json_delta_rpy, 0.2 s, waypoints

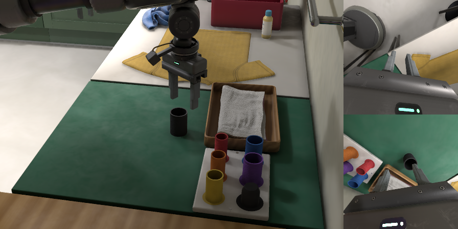R 532 -317 122, 0 0 -100, -26 97 0, 61. L 470 230 182, 0 0 -100, 98 17 0, 27. Camera 28 -1213 716, 39 75 -53, 88 -47 -1

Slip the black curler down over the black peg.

{"right": {"position": {"x": 2.3, "y": 26.2, "z": -27.2}, "rotation": {"roll": 0.5, "pitch": 0.1, "yaw": -0.2}}, "left": {"position": {"x": 0.0, "y": -0.1, "z": -0.4}, "rotation": {"roll": 0.0, "pitch": 0.0, "yaw": 0.6}}}
